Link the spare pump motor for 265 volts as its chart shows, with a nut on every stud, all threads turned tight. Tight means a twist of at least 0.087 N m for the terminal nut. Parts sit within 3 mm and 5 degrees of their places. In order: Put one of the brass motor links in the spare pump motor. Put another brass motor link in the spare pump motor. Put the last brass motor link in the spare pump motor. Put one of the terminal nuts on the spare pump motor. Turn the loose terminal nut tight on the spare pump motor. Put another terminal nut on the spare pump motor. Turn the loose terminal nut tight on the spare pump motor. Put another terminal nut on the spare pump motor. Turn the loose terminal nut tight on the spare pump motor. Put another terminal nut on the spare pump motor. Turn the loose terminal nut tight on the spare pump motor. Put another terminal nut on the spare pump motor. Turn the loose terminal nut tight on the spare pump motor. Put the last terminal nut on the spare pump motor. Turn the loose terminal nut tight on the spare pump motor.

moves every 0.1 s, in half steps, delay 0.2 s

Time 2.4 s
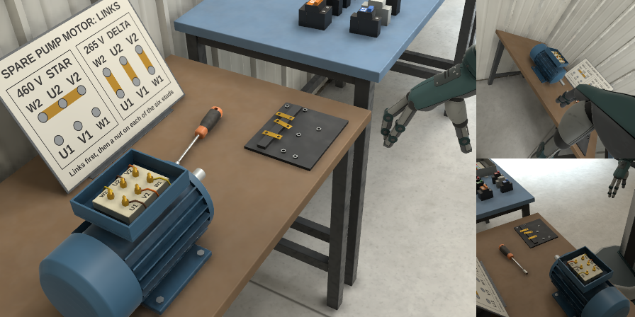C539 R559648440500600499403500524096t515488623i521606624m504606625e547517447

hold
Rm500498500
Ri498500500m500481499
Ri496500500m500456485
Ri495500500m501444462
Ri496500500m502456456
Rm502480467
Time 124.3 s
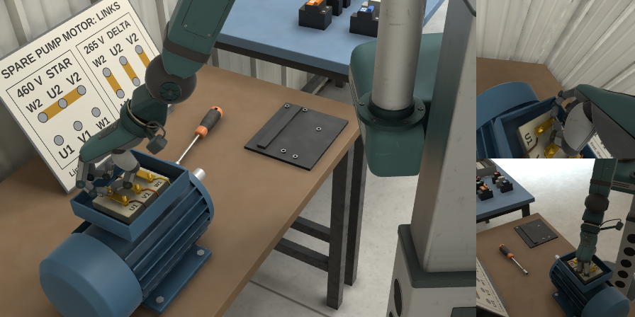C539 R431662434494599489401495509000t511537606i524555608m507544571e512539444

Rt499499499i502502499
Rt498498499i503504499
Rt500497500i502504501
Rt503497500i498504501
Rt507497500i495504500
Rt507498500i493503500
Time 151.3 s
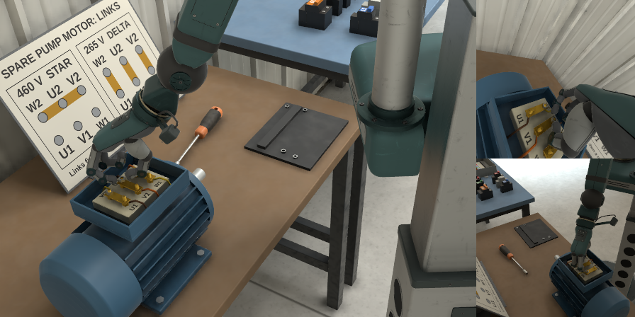C539 R435662441495600492400496509002t511535605i527559608m506544571e514537447

Rt505505499i495494498
Ri497497499
Rt504504498
Rt504504498i497497498
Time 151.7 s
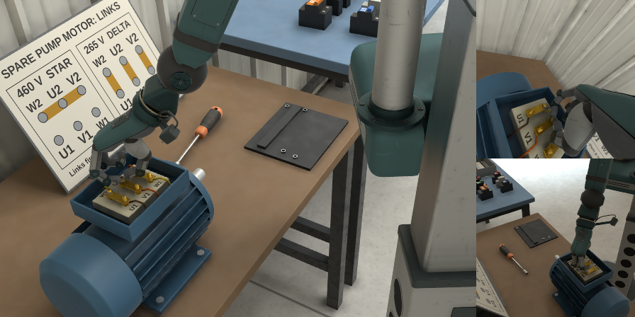C539 R435662441495600492400496509000t511538606i526554608m506544571e514537447

Rt505504498
Rt505504498i496497498
Rt506504497
Ri497496498
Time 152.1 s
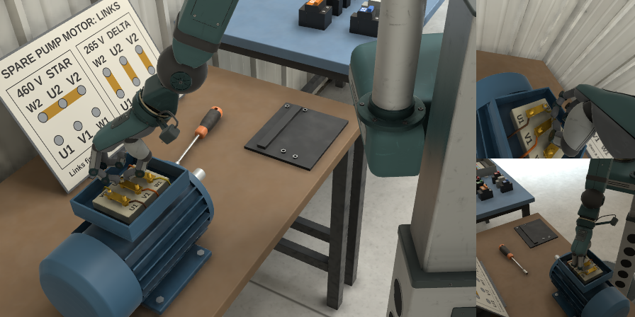C539 R435662441495600493400496509000t513537606i523556609m506544571e514537447

Rt504504497
Rt502500499i499500499
Rt501499499i499503499
Rt501498499i499505499
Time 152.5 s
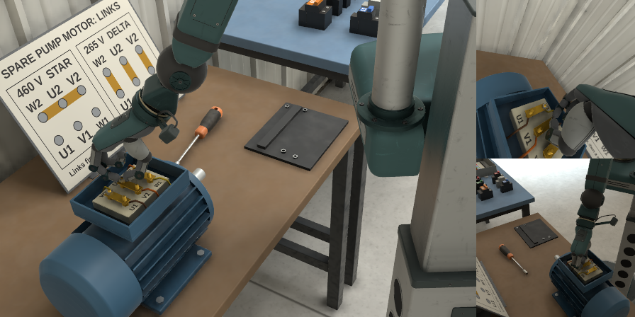C539 R435662441495600492400496509000t518536606i519556609m506544571e514537447

Rt499498499i501504500
Rt495498500i504502500
Rt492500500i508499500
Rt491501501i509497500
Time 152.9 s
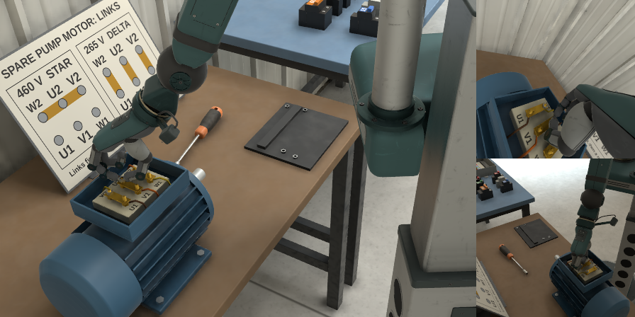C539 R435662441495600492400496509003t519534605i518560608m506544571e514537447

Rt494502500i506496500
Rt499504500i501495500
Rt503506499i497493499
Rt504507499i495493498
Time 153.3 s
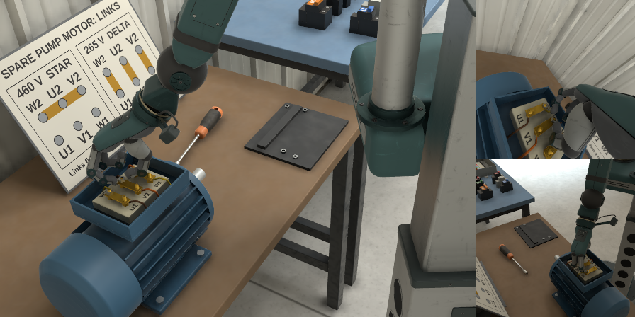C539 R435662441495600492400496509002t509535605i528558608m506544571e514537447

Rt504505499
Ri497497498
Rt504504498
Rt505503498i497497498
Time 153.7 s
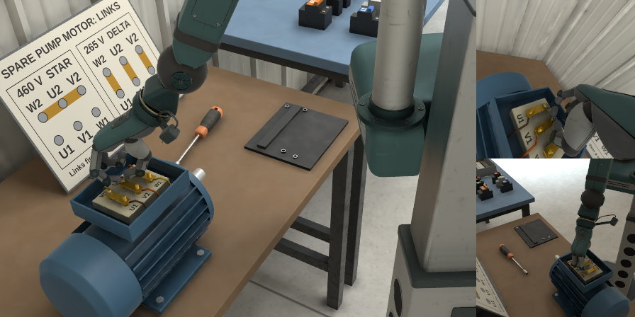C539 R435662441495600493400496509000t511538606i525554608m506544571e514537447

Rt506503498i497497498
Rt506504497i496497497
Rt505504497
hold
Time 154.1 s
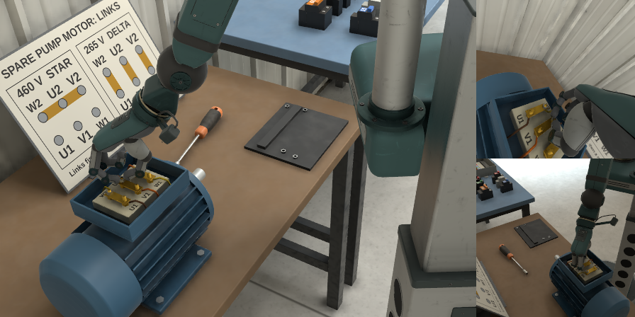C539 R435662441495600493400496509000t514536607i523555609m506544571e514537447

Rt503504498i499496498
Rt502499500i499502500
Rt502498499i499505500
Rt501497499
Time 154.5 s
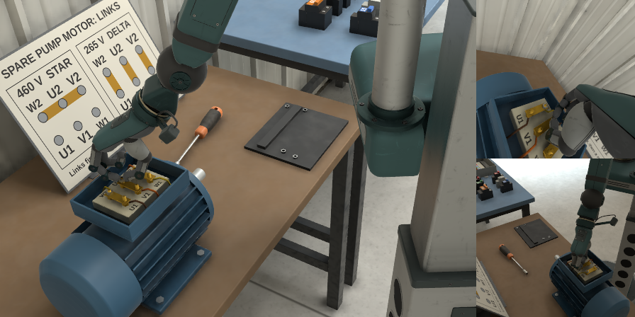C539 R435662441495600492400496509000t517536606i519557608m506544571e514537447

Rt497498500i503503500
Rt492499500i506500500
Rt490501500i509497500
Rt492502500i507496500
